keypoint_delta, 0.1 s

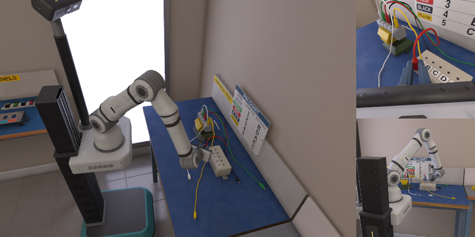R 159 910 853, 42 45 79, 88 0 -47, 10. Base. Camera 1047, 1 64 76, 100 -2 0

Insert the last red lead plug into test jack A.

R493512510516488499498488507 B500500500
